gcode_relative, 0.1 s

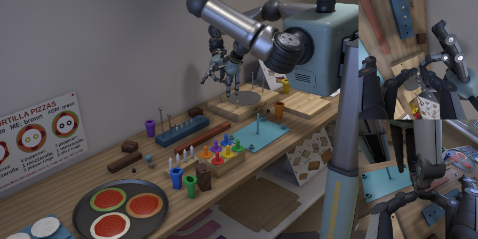R 532 -1 232, -59 56 -58, 50 82 28, 2, tips 0 -12 129, 23 90 139, 0 8 131, -23 90 139. L 517 1 251, 56 -14 -82, 77 -29 57, 3, tips 0 12 145, 23 -90 139, 0 -9 146, -23 -90 139. Base. Camera -553 1312 949, 64 -60 -47, -71 -70 -8

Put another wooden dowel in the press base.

T1 G91 G1 X0.0 Y0.0 Z0.0 A0.0 B0.0 C0.0 S0.0
T1 M100 (thumb) 0.0 -1.8 1.5
T1 M100 (middle) 0.0 1.0 1.0
T2 G91 G1 X0.0 Y0.0 Z0.0 A0.0 B0.0 C0.0 S0.0
T2 M100 (index) 0.0 1.8 1.4
T2 M100 (ring) 0.0 1.8 1.4
